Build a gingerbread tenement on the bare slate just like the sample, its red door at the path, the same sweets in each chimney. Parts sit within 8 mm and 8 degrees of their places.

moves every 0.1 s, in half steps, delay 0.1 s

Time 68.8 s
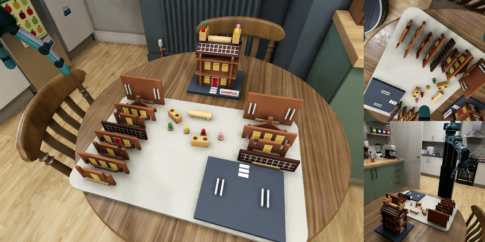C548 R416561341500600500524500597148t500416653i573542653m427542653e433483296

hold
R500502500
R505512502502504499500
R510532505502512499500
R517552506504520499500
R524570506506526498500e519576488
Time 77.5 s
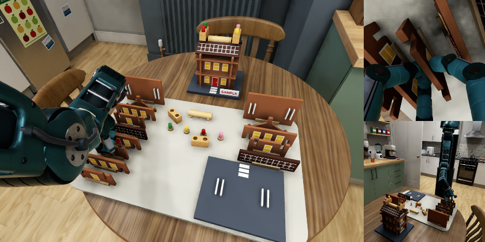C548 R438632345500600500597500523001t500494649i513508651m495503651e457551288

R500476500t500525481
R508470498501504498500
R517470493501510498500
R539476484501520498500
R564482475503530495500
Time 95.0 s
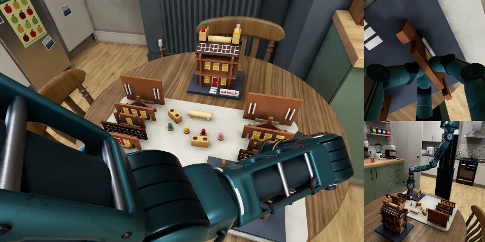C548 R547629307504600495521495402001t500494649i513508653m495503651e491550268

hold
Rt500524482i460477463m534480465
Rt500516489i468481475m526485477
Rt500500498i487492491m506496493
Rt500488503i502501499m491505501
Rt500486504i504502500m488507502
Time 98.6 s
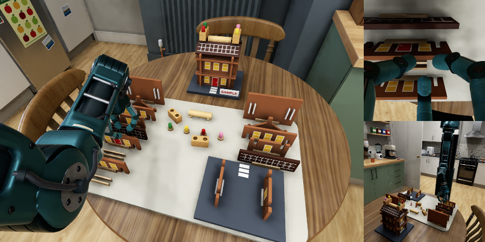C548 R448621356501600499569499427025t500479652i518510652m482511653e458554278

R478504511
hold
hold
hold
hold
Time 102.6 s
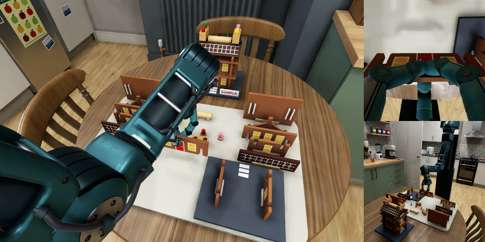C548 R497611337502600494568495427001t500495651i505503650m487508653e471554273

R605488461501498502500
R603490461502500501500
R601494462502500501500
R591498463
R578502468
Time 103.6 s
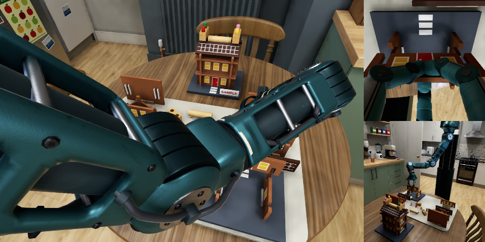C548 R537610322499600496569498427001t500495651i505503650m487508653e494546276

hold
hold
R500508500499500498500
R498516499497500497500
R498524499
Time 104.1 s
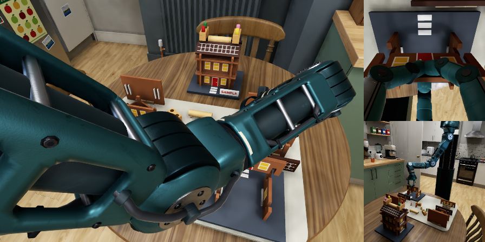C548 R538611322500600496569497427001t500495651i505503650m487508653e494546276

R498528501
R500530500
R500530500
R500528500
R500528500
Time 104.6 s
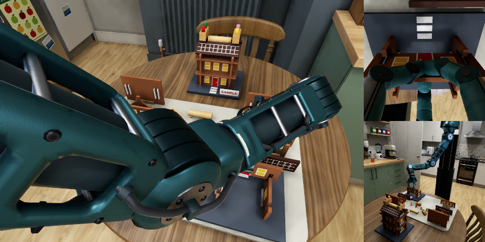C548 R537619322501600495569496427001t500495651i505503650m487508653e495545277

R500530500
R500532500
R500530500
R500526500
R500514500
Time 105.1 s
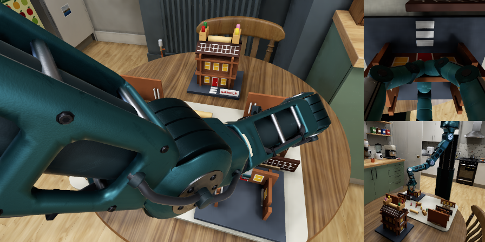C548 R537626322501600495569496427001t500495651i505503650m487508653e497544279

R500504500
hold
Ri467481467
Rt500528478m540477463
Rt500519485i475486478m532481474
Rt500501496i494497495m513492491
Rt500488501i509505502m498501499
Rt500487502i511506503m496502500
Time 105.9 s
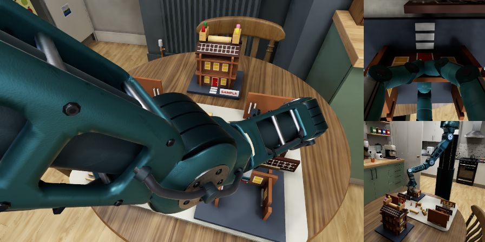C548 R537628322501600495569496427003t500492650i506503649m486508652e498543279

Rt500488503i512507504
Rt500495501
Ri503502501
Rt500499500m499501500
R500490500
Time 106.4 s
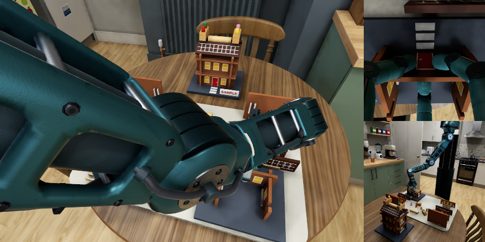C548 R537628322501600495569496427023t500480652i518510653m483510653e498543279

R500478500
R498468501
R492466500
R474474504
R452482508
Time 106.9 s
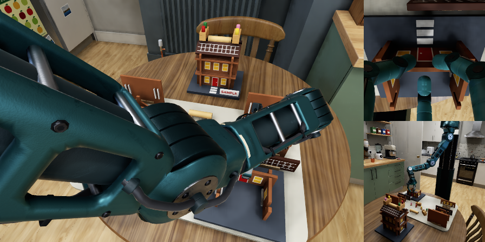C548 R536622322501600495568496427025t500479652i518510653m482510653e493546277

R422492513
R402496514
R390498516
R388498516502500499500
R386500517502500501500
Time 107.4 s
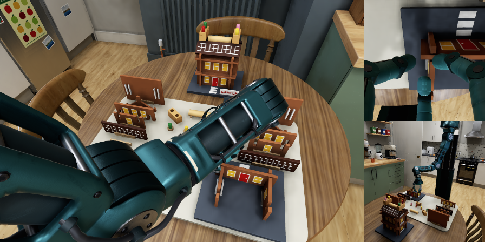C548 R517620325501600495569495427025t500479652i518510653m482510653e479553272

R386502517502500501500
R388502516502500501500
R388500516
R386500517503500503500
R386502517505500503500
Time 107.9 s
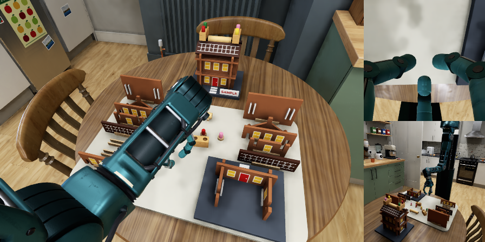C548 R487620329501600496569496427025t500479652i518510653m482510653e463557263

R388502516
R386502515
R386502517502500501500
R389502518
R398502516503498503500
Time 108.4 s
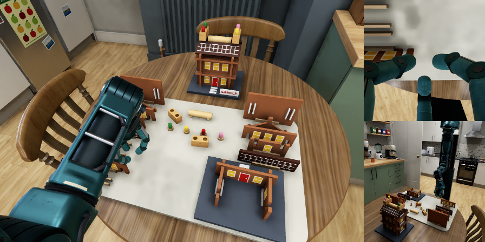C548 R457620334501600498569498427025t500479652i518510653m482510653e458558257

R412504513
R434506511502500501500
R452506508
R475504505
hold
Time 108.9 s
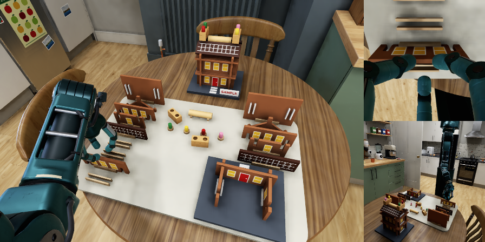C548 R436621337501600500569500428025t500479652i518510653m482510653e457558259

hold
R501500498
R501504498
R502516499
R501528502501500502500
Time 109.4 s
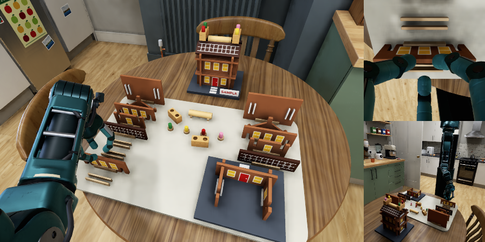C548 R435622337500600500569500428025t500479652i518510653m482510653e457558259

R501532502
R500532500t500503500i497498500m503498500
R500528500t500505500i495497500m505497500
R500524500i495497500
R500514500t500505500i494497499m505497500
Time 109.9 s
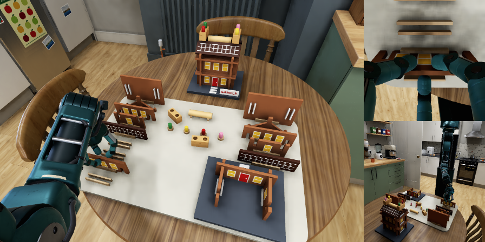C548 R435630337499600500569501428020t500482652i516509653m484509653e456558260

Rt500505500i494497499m505497500
Rt500505500i499499499m501500499
Rt500505500m500500499
Rt500506500
Rt500501500i499499500m503498499
